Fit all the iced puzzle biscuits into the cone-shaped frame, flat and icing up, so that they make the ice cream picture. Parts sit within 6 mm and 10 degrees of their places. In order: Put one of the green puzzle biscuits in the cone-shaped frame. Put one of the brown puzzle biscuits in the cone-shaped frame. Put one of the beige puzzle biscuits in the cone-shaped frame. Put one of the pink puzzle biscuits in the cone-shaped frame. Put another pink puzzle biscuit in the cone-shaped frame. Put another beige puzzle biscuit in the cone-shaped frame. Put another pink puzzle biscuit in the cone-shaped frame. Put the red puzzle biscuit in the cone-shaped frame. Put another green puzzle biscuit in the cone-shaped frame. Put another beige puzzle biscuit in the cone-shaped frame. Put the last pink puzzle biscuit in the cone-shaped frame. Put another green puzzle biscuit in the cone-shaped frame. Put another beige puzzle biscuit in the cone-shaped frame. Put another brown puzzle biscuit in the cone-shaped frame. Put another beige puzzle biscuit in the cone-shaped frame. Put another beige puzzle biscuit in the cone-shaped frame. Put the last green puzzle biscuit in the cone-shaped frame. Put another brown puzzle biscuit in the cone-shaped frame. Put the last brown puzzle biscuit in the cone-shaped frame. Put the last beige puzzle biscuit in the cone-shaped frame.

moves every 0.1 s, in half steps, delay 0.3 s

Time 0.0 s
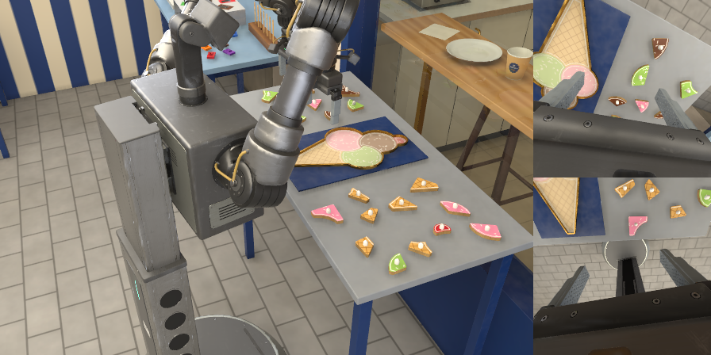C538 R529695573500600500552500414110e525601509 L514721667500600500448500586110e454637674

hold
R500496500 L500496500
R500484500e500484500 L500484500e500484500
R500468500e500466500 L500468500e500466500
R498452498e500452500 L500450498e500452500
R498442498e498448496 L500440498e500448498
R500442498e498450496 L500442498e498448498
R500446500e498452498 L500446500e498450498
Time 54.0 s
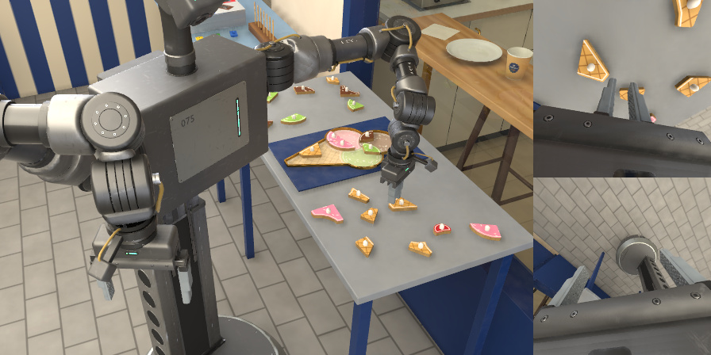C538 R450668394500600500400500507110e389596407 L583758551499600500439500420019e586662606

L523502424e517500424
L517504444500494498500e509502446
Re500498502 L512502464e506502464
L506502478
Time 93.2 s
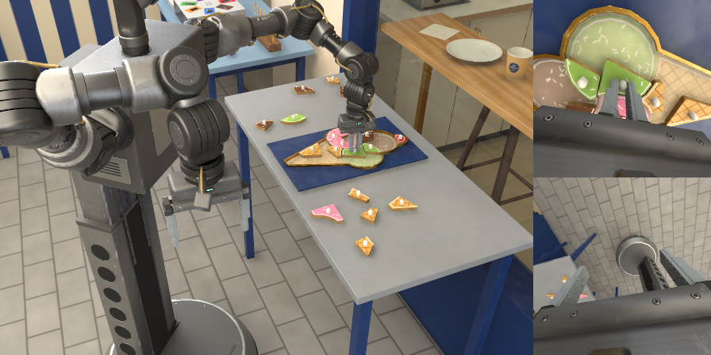C538 R471668428500600500405500468110e410596416 L564769635500600500401500485012e523668667

L500482500
L498470496500496500500
L498462490500492500500
L496462478500484500500
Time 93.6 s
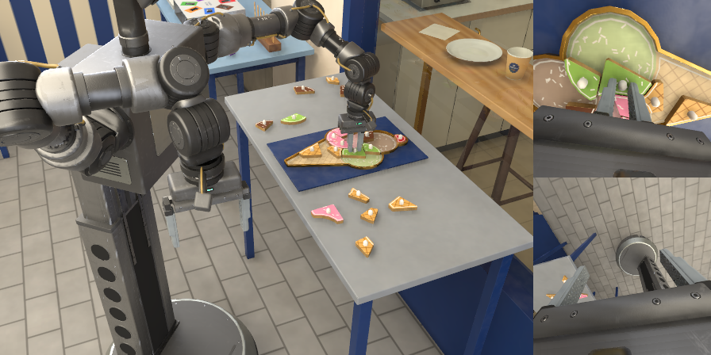C538 R471668428500600500405500468110e410596416 L564768635500600500401500485019e523668668

L496464464500472500500
L491472444500454500500
L489482426500440500500e526496468
L487492410500430500500e535500454
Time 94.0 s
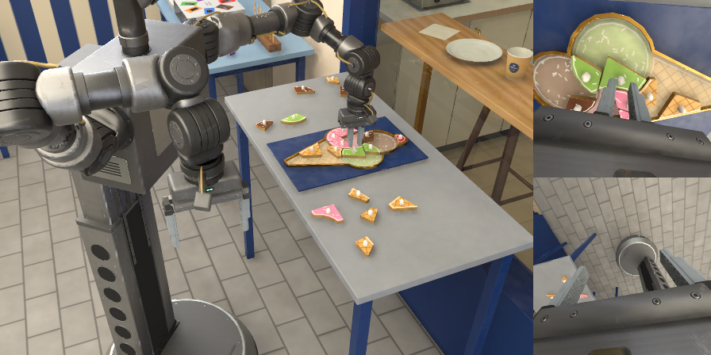C538 R471668428500600500405500468110e410596416 L563761632500600500403500477019e523665668

L487496400500422500500
L485498394500418500500
L483498394500418500500e539500431
L483502396500418500500e539494425
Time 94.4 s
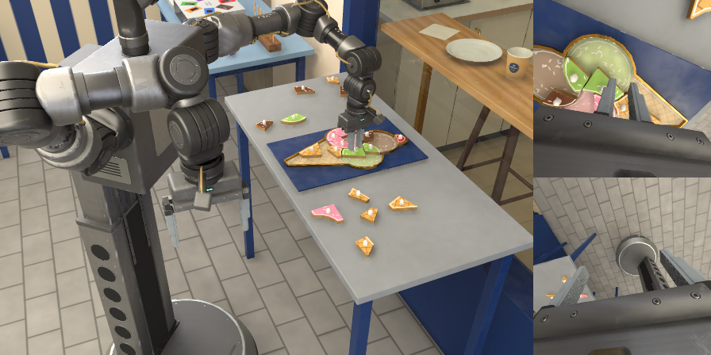C538 R471668428500600500405500468110e410596417 L561758618500600500419500441019e529665660

L485500398498418500500e539490419
L487502410500422500500e531496428
L489502422500430500500e523504438
L491504438500442500500e517512448
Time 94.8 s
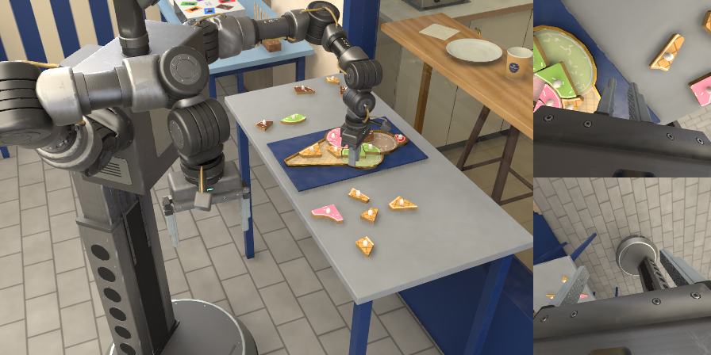C538 R471668428500600500405500468110e410596416 L558758597500600500462500407019e536665646

L493502454498456500500e512504464
L494504470500472500500e508494474
L496502482500484500500e506490482
Le504490488
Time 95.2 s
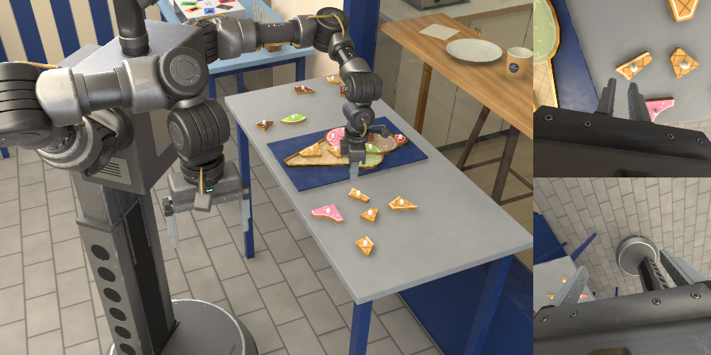C538 R471668428500600500405500468110e410596416 L556758583500600500505500400019e540666635

L500500498
hold
hold
hold
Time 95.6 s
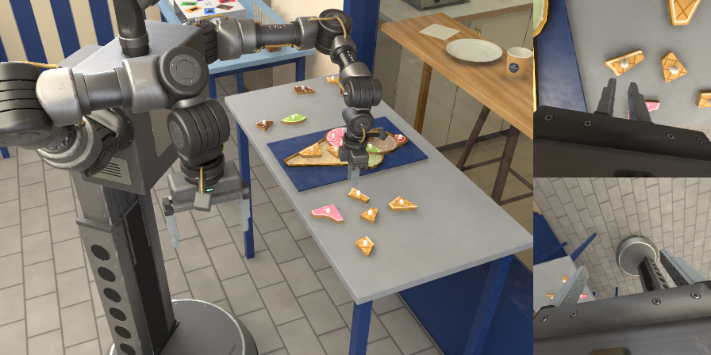C538 R471668428500600500405500468110e410596417 L555759580500600500516500401019e541664632

L506508502
L512520502
L518532504
L522540504
L518544504
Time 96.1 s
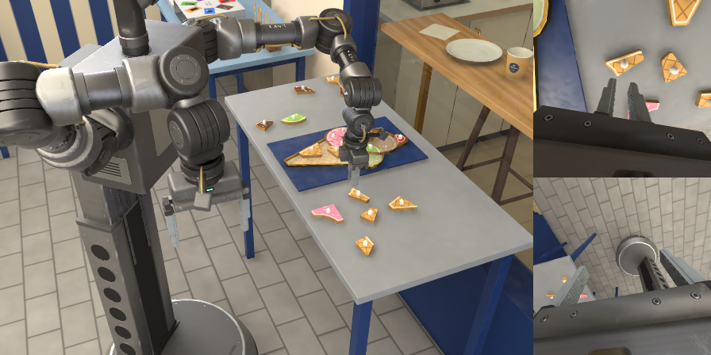C538 R471668428500600500405500468110e410596416 L556760580500600500515500401019e541665632

L514540502
L506528502
L502516500
L500508500
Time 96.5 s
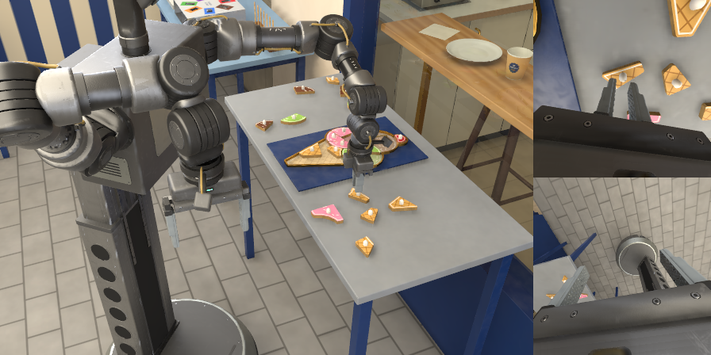C538 R471668428500600500405500468110e410596416 L560767580500600500515500401019e541670630

hold
hold
hold
L500500500500500500492
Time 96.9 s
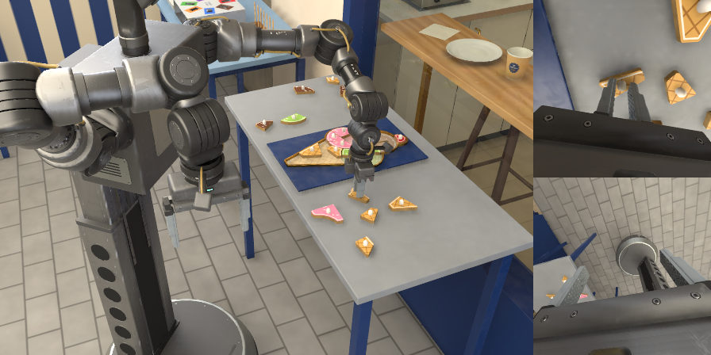C538 R471668428500600500405500468110e410596416 L560770580500600500515500401019e541671630

hold
hold
hold
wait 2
L498492500
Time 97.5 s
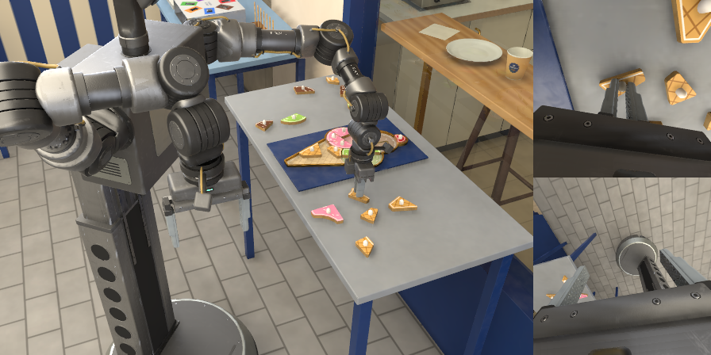C538 R471668428500600500405500468110e410596416 L560771580500600500515500401012e541672630

L498480500
L500464502500502500500
L500454504500506500500
L498452512500516500500
L494458518500528500500
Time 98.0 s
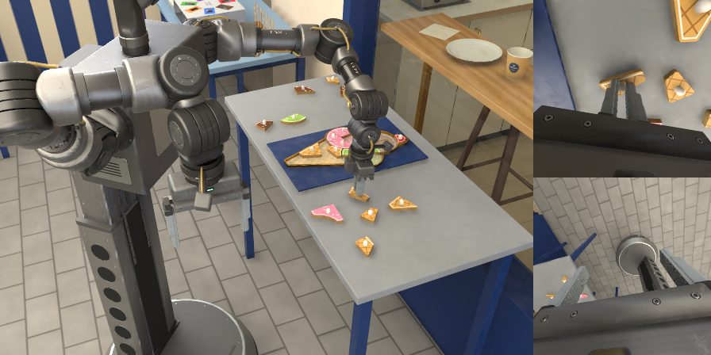C538 R471668428500600500405500468110e410596416 L560767580500600500515500401012e541670630

L490468528500542500500
L488480538500556502500e492472532
L487490544500568502500
L485496550500574500500
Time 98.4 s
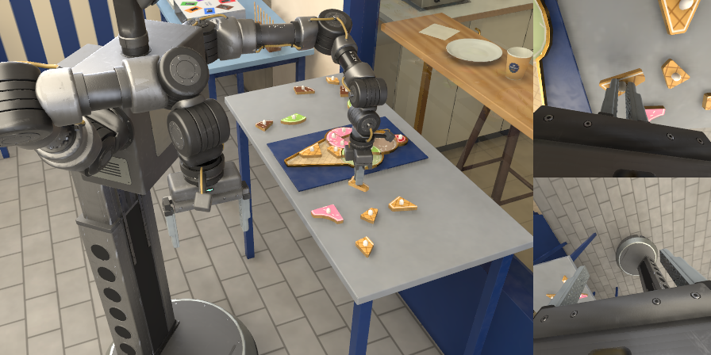C538 R471668428500600500405500468110e410596416 L559759584500600500498500400012e540664635

L483498552500576500500
L485500554500576500500
L485500552500576500500
L483500554500578500500
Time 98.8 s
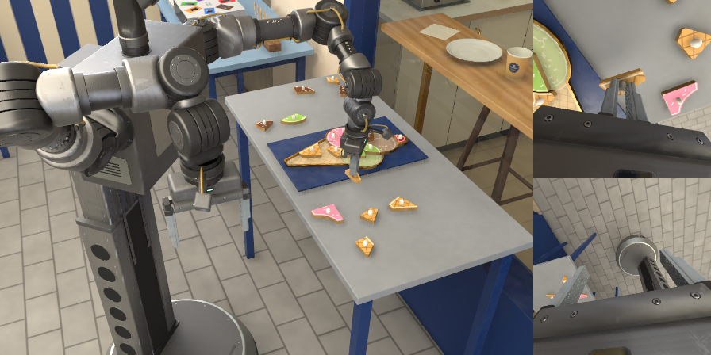C538 R471668428500600500405500468110e410596416 L556758593500600500452500412012e537660643

L483500552500578500500
L485500552500578500500e477488546
L485500552500576500500e477486542
L485498552500576502500
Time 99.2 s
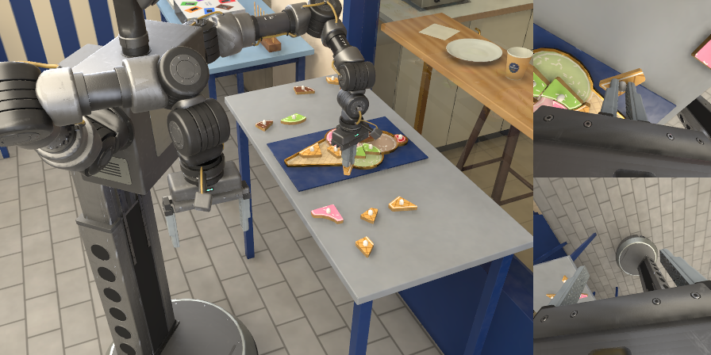C538 R471668428500600500405500468110e410596416 L553758603500600500415500447012e533659653

L485500552500576500500
L483504550500578500500
L485504544500574500500
L489506540500568500500
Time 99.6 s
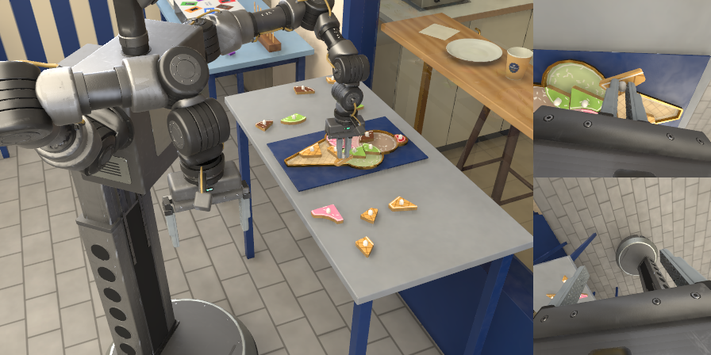C538 R471668428500600500405500468110e410596416 L550758613500600500400500496012e528657661

L490510532500554500500e480514526
L494512522500540500500
L496512514500526500500
L498508510500516500500
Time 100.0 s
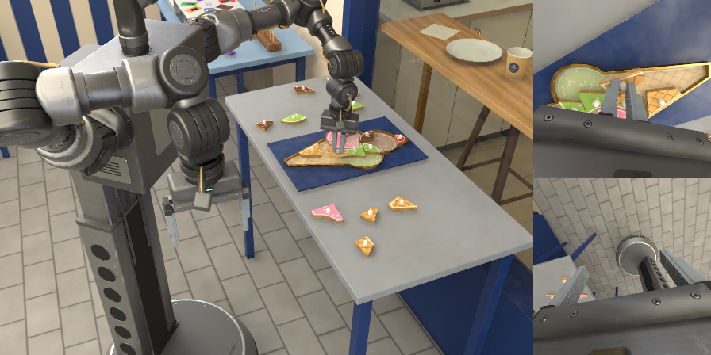C538 R471668428500600500405500468110e410596416 L548759621500600500408500540012e523658667

hold
hold
hold
L500506498
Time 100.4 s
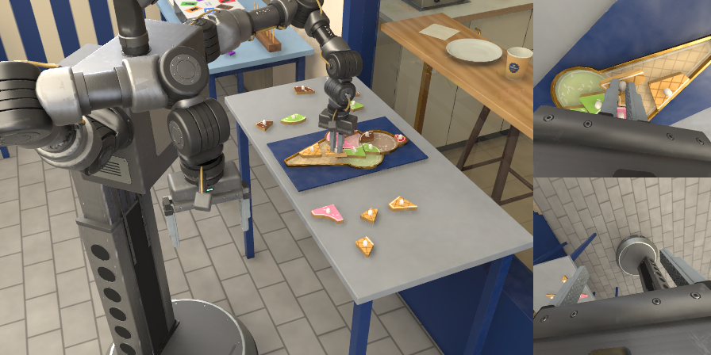C538 R471668428500600500405500468110e410596416 L547761624500600500414500552012e522659669

L500512498
L498518498500502500500
L498522498
L498526500
L500528500
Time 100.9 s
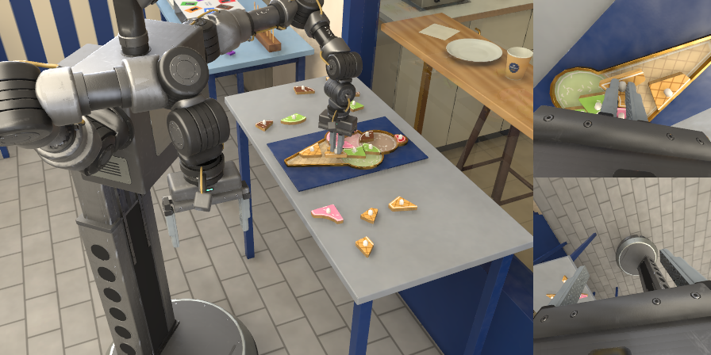C538 R471668428500600500405500468110e410596416 L547762623500600500414500552012e523660668

L500522500
L500514500
L500506500
hold
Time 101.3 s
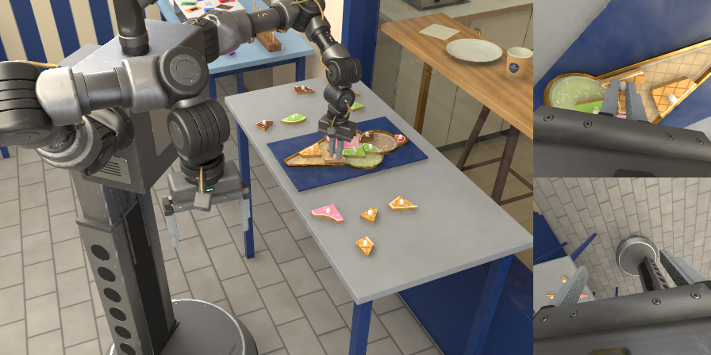C538 R471668428500600500405500468110e410596416 L547767623500600500415500552012e524663667

hold
L500500500500500500507
hold
hold
hold
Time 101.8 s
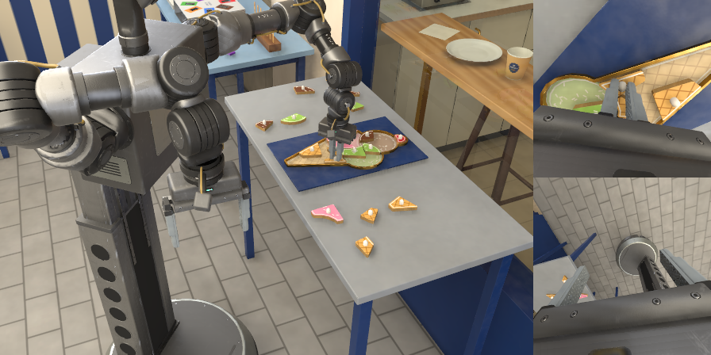C538 R471668428500600500405500468110e410596416 L547769623500600500415500552012e524663667

L500494500
L500484500
L498470496500498500500
L498462488500496500500
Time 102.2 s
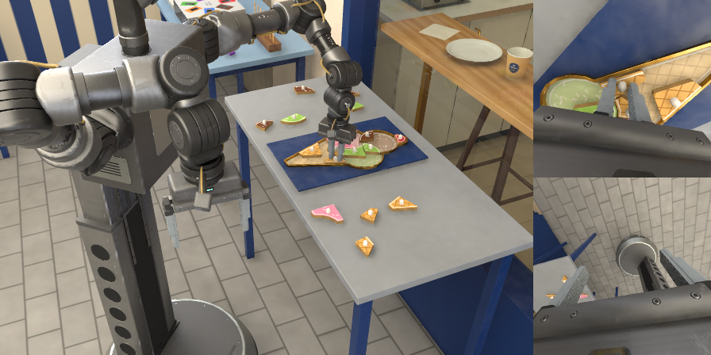C538 R471668428500600500405500468110e410596416 L547768623500600500415500552019e524663667

L494460474500494500500
L491464452500488500500
L487474428502482500500
L483482404502476500500e549492431
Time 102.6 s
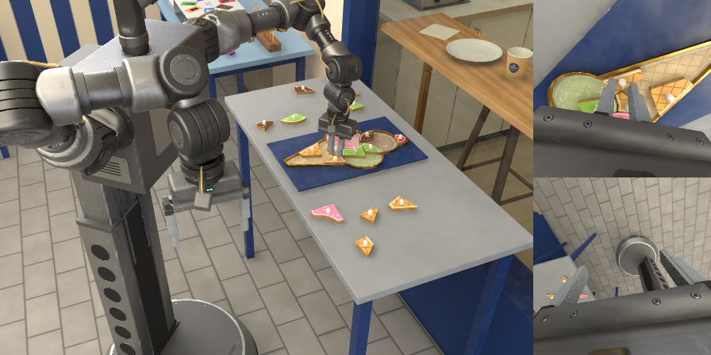C538 R471668428500600500405500468110e410596416 L547762621500600500414500550019e523660667

L479490386500472500500e557496411
L476496372500468500500e559500393
L474500368500468500500e556504381
L474500370500468500500
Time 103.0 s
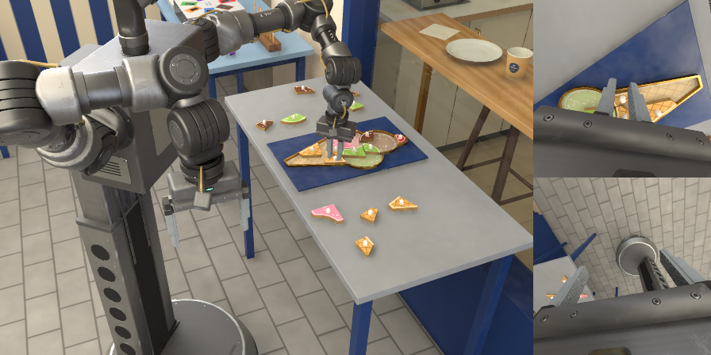C538 R471668428500600500405500468110e410596416 L544758604500600500407500537019e532659656

L476500384498468500500
L481502400498470500500
L485504422500476500500
L489504440500482500500
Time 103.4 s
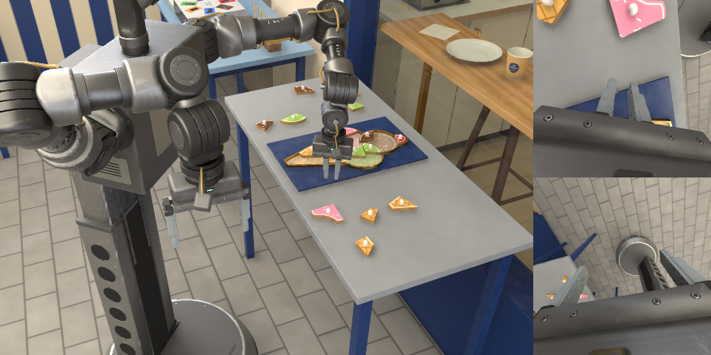C538 R471668428500600500405500468110e410596417 L539758579500600500401500517019e541660633

L491504460
L496502478498494500500
L498500490
L500500496
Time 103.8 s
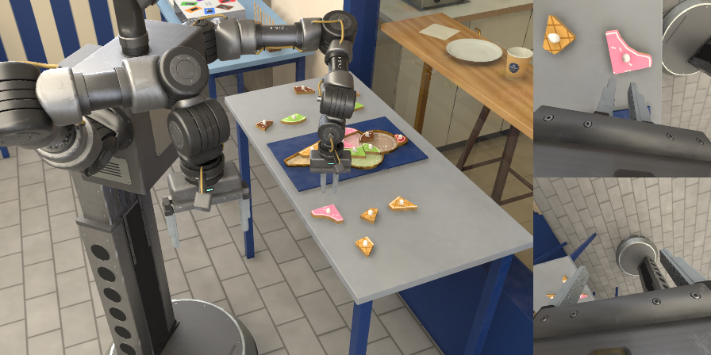C538 R471668428500600500405500468110e410596417 L536759567500600500400500504019e543662620

hold
hold
hold
L500508494
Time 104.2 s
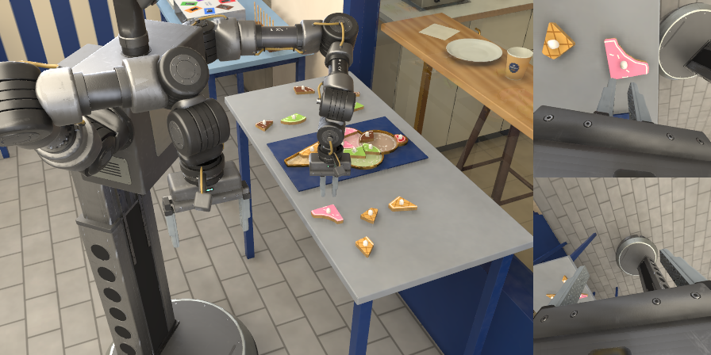C538 R471668428500600500405500468110e410596416 L536759565500600500400500502019e544663619

L500520490
L500532484
L500540480
L500542482
L500538488
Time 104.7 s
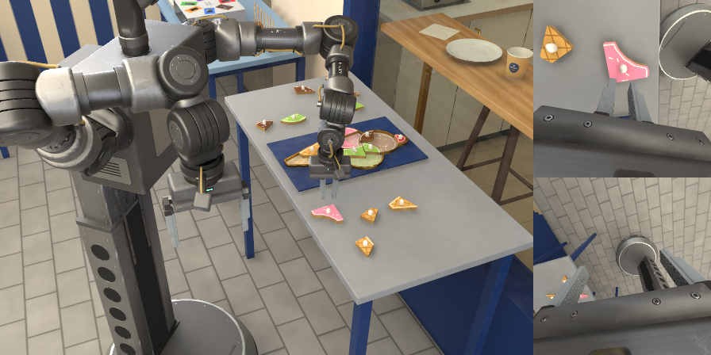C538 R471668428500600500405500468110e410596416 L536762564500600500400500502019e544665617

L500528494
L498518498500500500500
hold
L500504500
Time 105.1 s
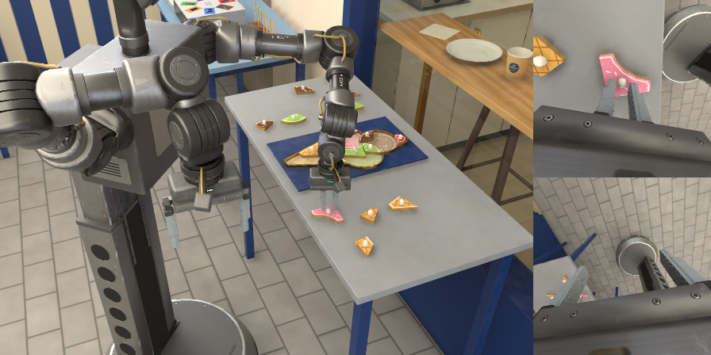C538 R471668428500600500405500468110e410596416 L536769561500600500400500503019e543670614

hold
L500500500
hold
L500498502500500500492
hold
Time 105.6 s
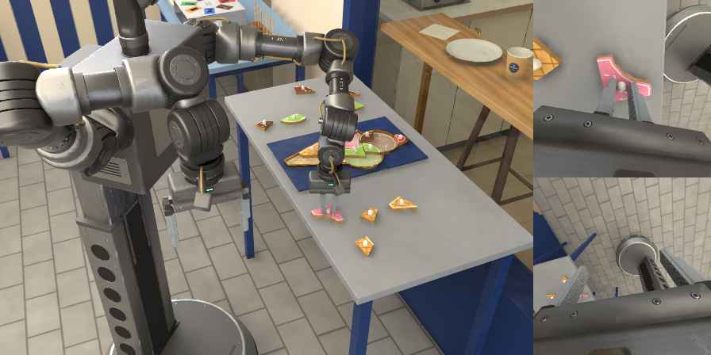C538 R471668428500600500405500468110e410596416 L536771561500600500400500502019e543671613

hold
L500500500
L500492500
L500480500
L502466504500498500500
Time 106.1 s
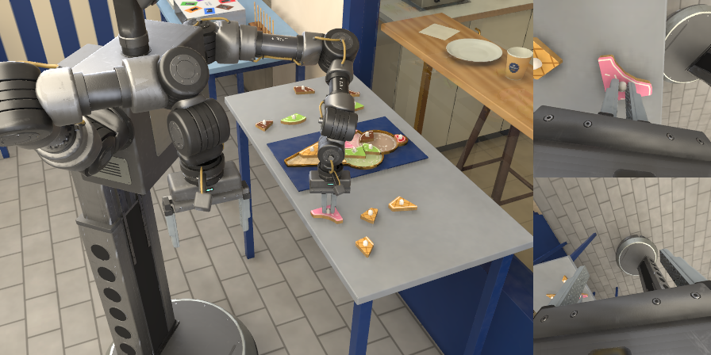C538 R471668428500600500405500468110e410596416 L536771561500600500400500502012e543671613

L502456510500494500500e502464512
L506454526500486500500
L515458544500474500500
L521468570500462500500
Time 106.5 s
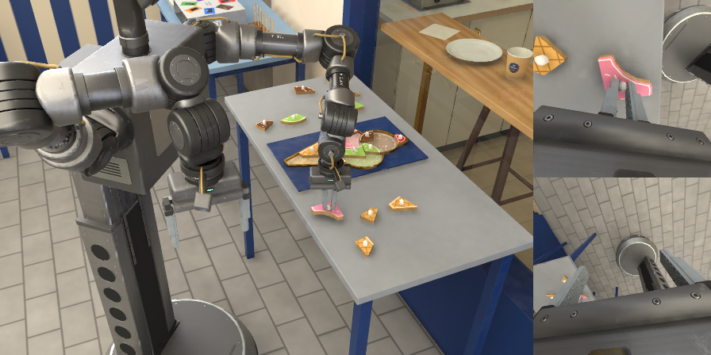C538 R471668428500600500405500468110e410596416 L537765562500600500400500501012e544667615

L527478592500450500500
L533488610500440500500
L540496621500434502500
L540498627500432500500
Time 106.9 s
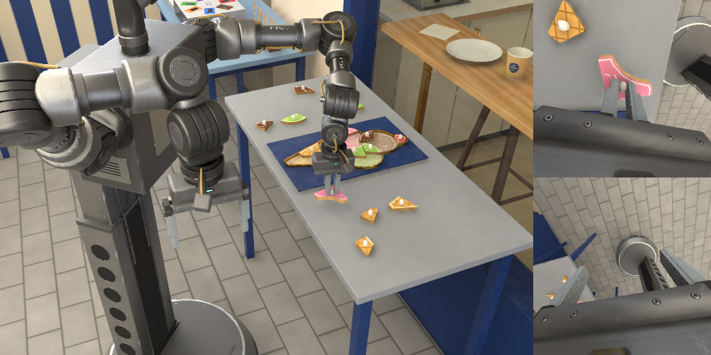C538 R471669428500600500405500468110e410596416 L540758573500600500402500478012e542662628

L540500631502432500500e453492609
L540500631502432500500e449490599
L540500629500432500500
L542498627500432500500
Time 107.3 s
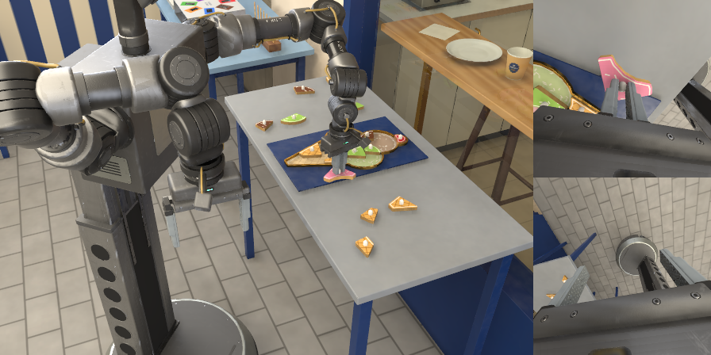C538 R471668428500600500405500468110e410596416 L548758598500600500422500437012e534662650

L540500627500432500500
L540500627502430500500
L538502624502430500500
L535504612502434498500
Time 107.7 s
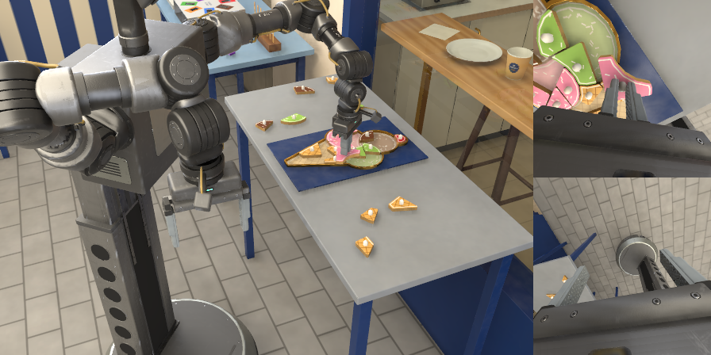C538 R471668428500600500405500468110e410596416 L556758623500600500458499409012e524661667

L529508598500442498500
L523510576500454498500
L519512558500464500500
L512512536502476500500
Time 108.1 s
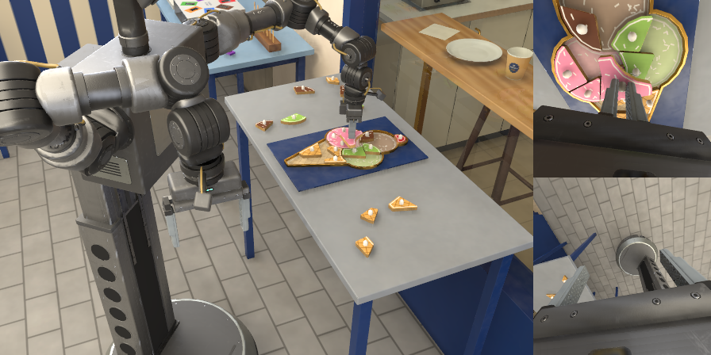C538 R471668428500600500405500468110e410596416 L562759645500600500501500400012e517662675

L508508522502486500500
hold
L500500502
hold
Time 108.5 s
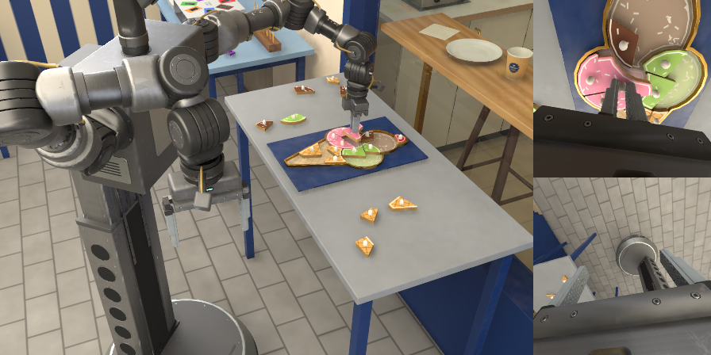C538 R471668428500600500405500468110e410596416 L565761653500600500520500402012e516664676

hold
L500500500
hold
L500504500
L498510500e500496498
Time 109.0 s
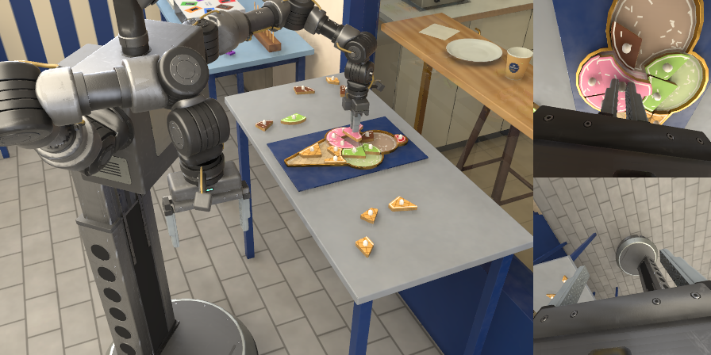C538 R471668428500600500405500468110e410596416 L565761654500600500520500402012e516664676

L498518500
L498524500
L500528500
L500528500
L500522500
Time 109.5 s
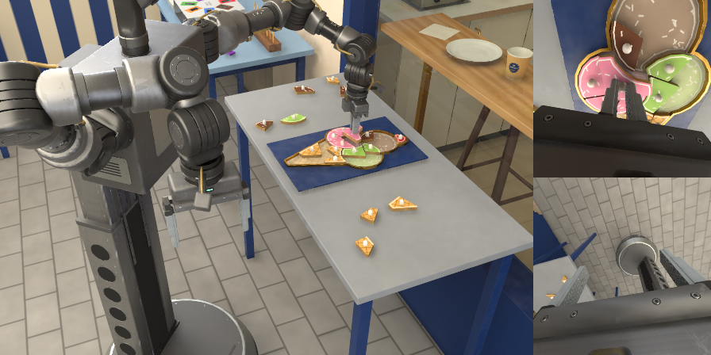C538 R471668428500600500405500468110e410596416 L565763654500600500520500402012e517664675

L500514500
hold
L500502500
hold
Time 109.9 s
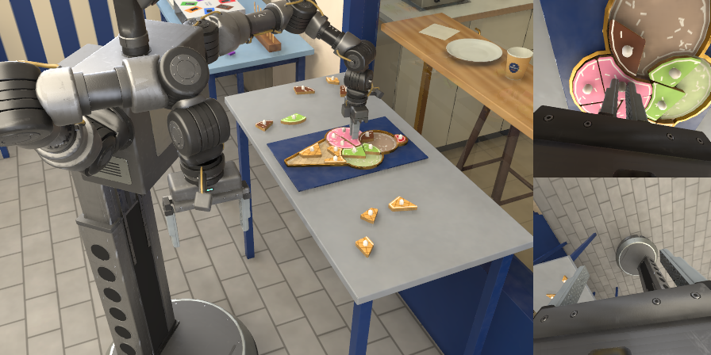C538 R471668428500600500405500468110e410596416 L565768654500600500520500402012e518666674

hold
L500502500500500500507
hold
hold
hold
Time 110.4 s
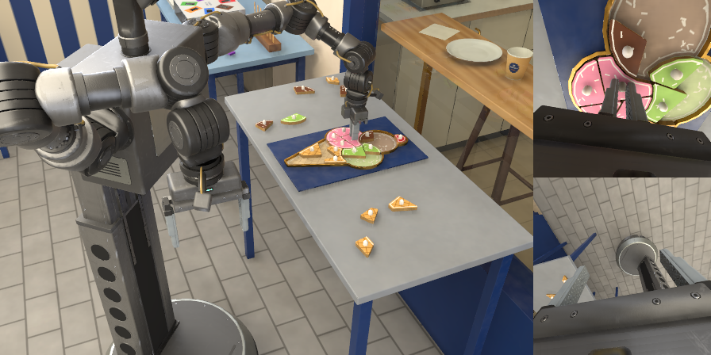C538 R471668428500600500405500468110e410596416 L565769654500600500520500402012e518666674

L500492500
L500482500
L496470502
L490462506
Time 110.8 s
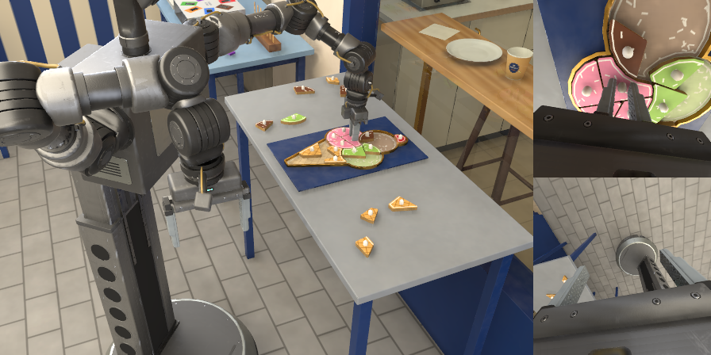C538 R471668428500600500405500468110e410596416 L565769654500600500520500402019e518666674

L478460514
L464464524
L444472537
L427482549
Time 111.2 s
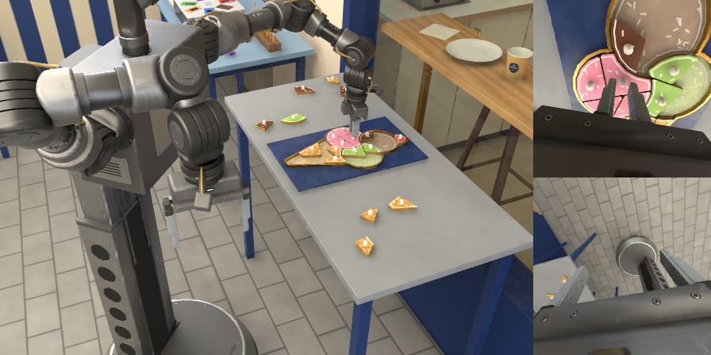C538 R471668428500600500405500468110e410596416 L564763655500600500520500402019e515664677

L413490559
L403496565498500500500
L397500569
L395500571
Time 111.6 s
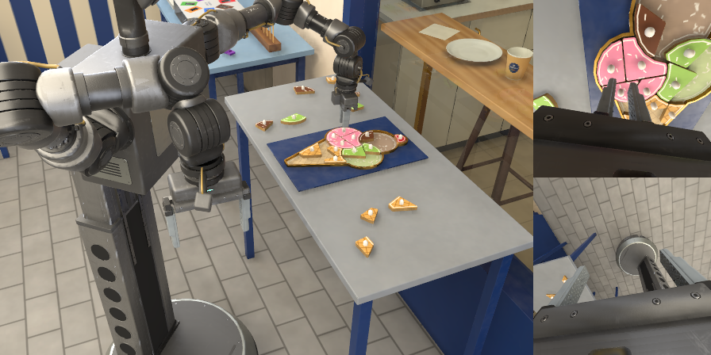C538 R471668428500600500405500468110e410596416 L553758662500600501520500402019e502662687

L399500569
L403500565e394506533
L413502559
L425504549
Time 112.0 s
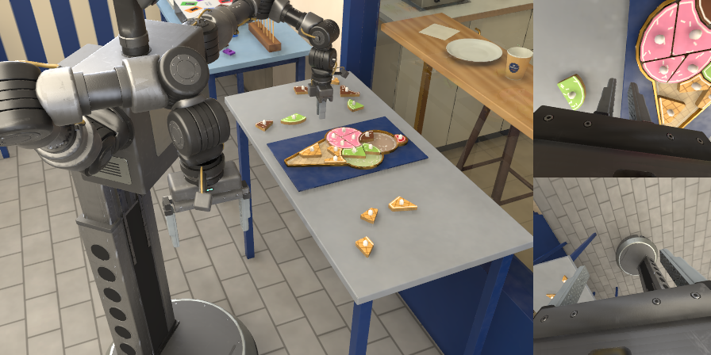C538 R471668428500600500405500468110e410596416 L533758675500600500520500402019e480662698

L437504541
L454504531
L472504520
L484502512
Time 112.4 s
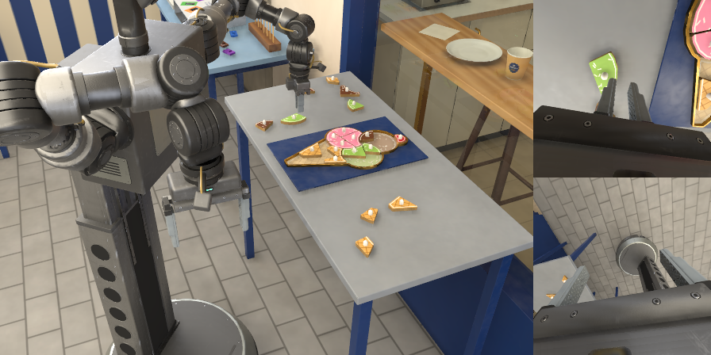C538 R471668428500600500405500468110e410596416 L517758686500600500520500402019e463662702

L492502506
L496500502
hold
hold
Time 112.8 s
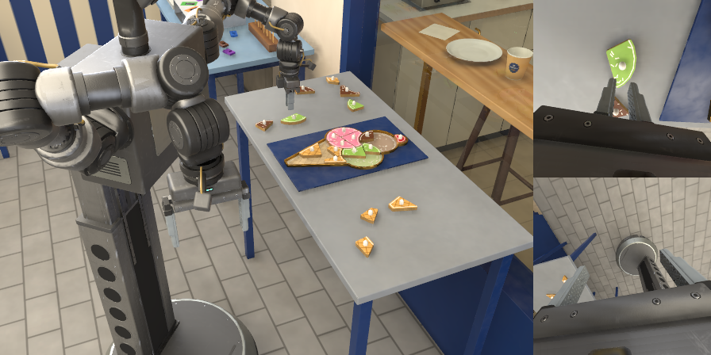C538 R471668428500600500405500468110e410596416 L512759690500600500520500402019e459662703

hold
L506508502
L512520502
L518532504
L520540504e532510496
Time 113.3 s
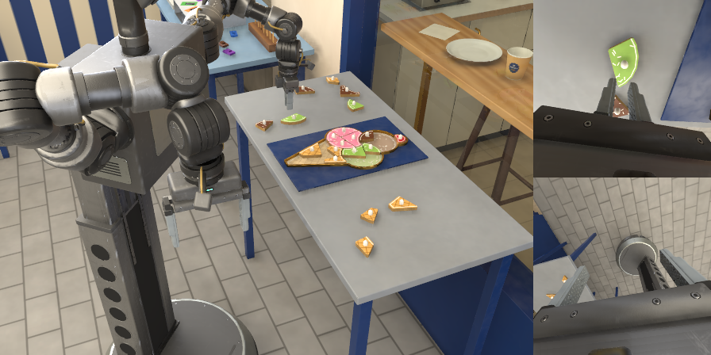C538 R471668428500600500405500468110e410596416 L511759690500600500520500402019e459662703

L516542504
L510538502
L506526502
L502518500
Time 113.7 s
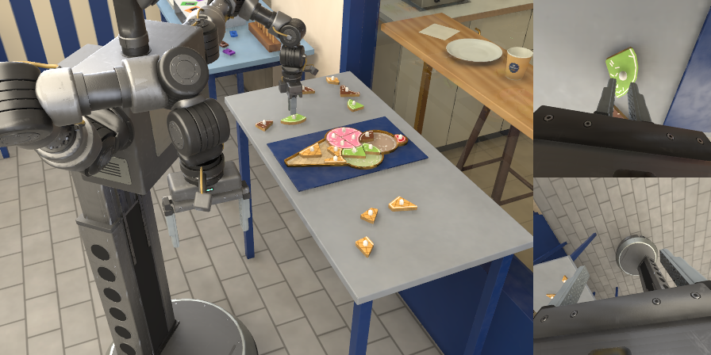C538 R471669428500600500405500468110e410597417 L515767691500600500520500402019e465663702

hold
hold
hold
L500500500500500500492
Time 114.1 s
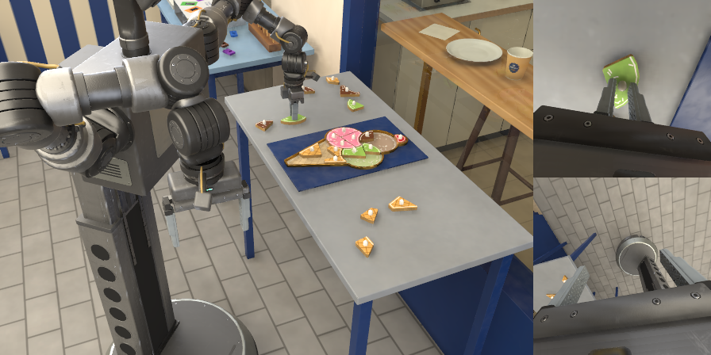C538 R471668428500600500405500468110e410596417 L516771691500600500520500402019e468664701

hold
hold
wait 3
L500496500
L500486500
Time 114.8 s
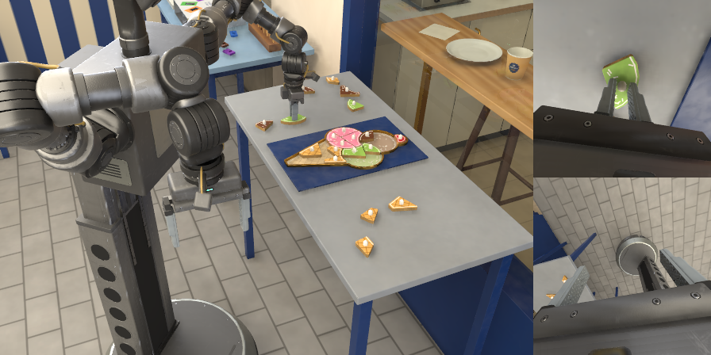C538 R471668428500600500405500468110e410596417 L516771691500600500520500402012e468664701

L500472500
L504460494502502500500
L510454486502506500500
L522456468500510500500
